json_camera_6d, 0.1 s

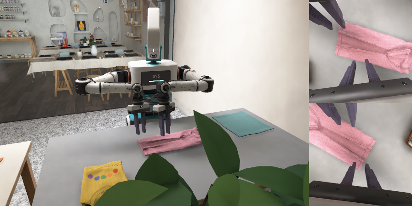R -80 169 1212, 8 99 15, -76 16 -63, 33. L 61 166 1146, 6 97 23, 73 -20 66, 34. Base. Camera 1478, 0 -92 -38
{"right": {"position": [-0.080, 0.169, 1.212], "rotation": [0.646, 0.060, -0.761, -0.759, 0.156, -0.632], "gripper": 0.033}, "left": {"position": [0.061, 0.166, 1.146], "rotation": [-0.683, -0.129, 0.718, 0.728, -0.197, 0.657], "gripper": 0.034}, "base": [0.000, 0.000, 0.000]}

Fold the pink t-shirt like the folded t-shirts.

{"right": {"position": [-0.080, 0.170, 1.213], "rotation": [0.553, 0.077, -0.829, -0.829, 0.144, -0.540], "gripper": 0.033}, "left": {"position": [0.037, 0.176, 1.131], "rotation": [-0.597, -0.156, 0.787, 0.801, -0.172, 0.574], "gripper": 0.034}, "base": [0.000, 0.000, 0.000]}
